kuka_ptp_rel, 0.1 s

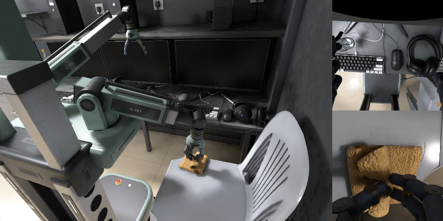R joints 71 69 24 2 -74 -158, 187 -536 709, 1 11 -99, 6 99 11, 0, tips 0 -8 146, 12 10 145, -12 8 147. L joints -20 111 248 0 -111 110, 634 -44 1112, 0 0 -100, 0 -100 0, 126, tips 0 75 145, 12 -74 147, -12 -74 147. Torso joints 603. Camera -469 -697 1433, 77 34 -54, 34 -93 -9

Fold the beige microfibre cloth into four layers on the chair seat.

R: PTP_REL {A1 -0.30, A2 0.14, A3 -4.5, A4 0.13, A5 -0.07, A6 1.29}
R: GRIP(0.0)
